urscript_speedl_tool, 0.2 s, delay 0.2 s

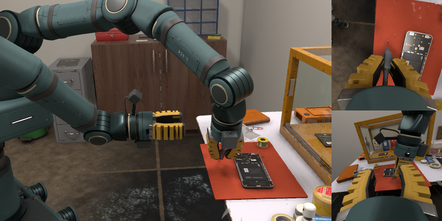R 24 323 694, 100 0 6, 6 1 -100, 46. L 132 386 663, 1 95 30, 100 -1 -1, 10. Camera 447, -1 38 92, 100 2 0

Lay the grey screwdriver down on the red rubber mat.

speedl(in_tool([0.000, 0.000, 0.000, 0.00, 0.00, 0.00]), a=5) # right
rq_move(125) # right
speedl(in_tool([-0.030, -0.001, 0.040, 0.01, -0.37, -0.01]), a=5) # left
rq_move(250) # left
